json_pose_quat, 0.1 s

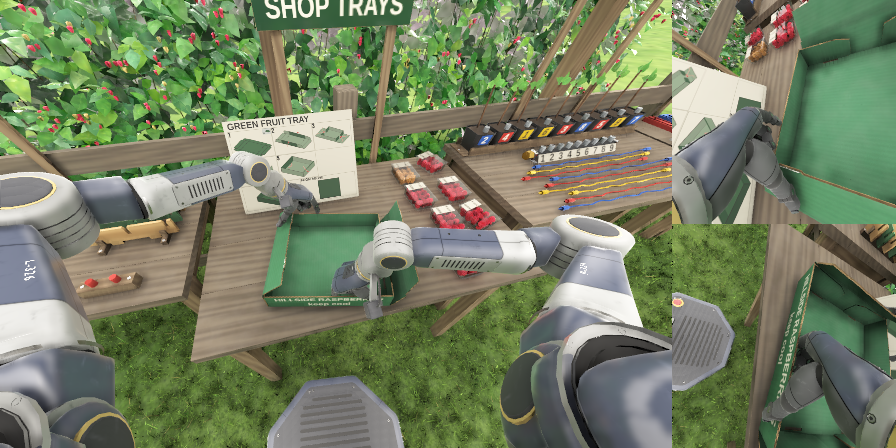R 331 -80 31, -9 -28 -95, 32 90 -30, 70, tips 14 -11 123, 15 106 124, 6 44 74, -10 40 66, -22 39 59. L 584 50 77, -2 7 -100, -55 83 7, 81, tips 2 21 117, 16 -106 123, 6 -43 74, -10 -41 67, -22 -39 60. Base. Head -6 49. Camera 110 -9 579, 66 -7 -75, -10 -100 0
{"right": {"position": [0.331, -0.080, 0.031], "rotation": [0.021, -0.168, -0.974, 0.149], "gripper": 0.070, "thumb": [0.014, -0.011, 0.123], "index": [0.015, 0.106, 0.124], "middle": [0.006, 0.044, 0.074], "ring": [-0.010, 0.040, 0.066], "little": [-0.022, 0.039, 0.059]}, "left": {"position": [0.584, 0.050, 0.077], "rotation": [0.002, 0.287, -0.957, -0.038], "gripper": 0.081, "thumb": [0.002, 0.021, 0.117], "index": [0.016, -0.106, 0.123], "middle": [0.006, -0.043, 0.074], "ring": [-0.010, -0.041, 0.067], "little": [-0.022, -0.039, 0.060]}, "base": [0.000, 0.000, 0.000], "head": [-0.099, 0.849]}

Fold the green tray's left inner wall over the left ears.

{"right": {"position": [0.330, -0.082, 0.026], "rotation": [0.026, -0.164, -0.972, 0.166], "gripper": 0.074, "thumb": [0.012, -0.011, 0.122], "index": [0.018, 0.110, 0.122], "little": [-0.021, 0.039, 0.060]}, "left": {"position": [0.575, 0.050, 0.077], "rotation": [-0.015, 0.297, -0.954, 0.044], "gripper": 0.061, "thumb": [0.025, 0.002, 0.126], "index": [0.017, -0.103, 0.125], "ring": [-0.010, -0.040, 0.066], "little": [-0.021, -0.039, 0.059]}, "base": [0.000, 0.000, 0.001], "head": [-0.101, 0.848]}
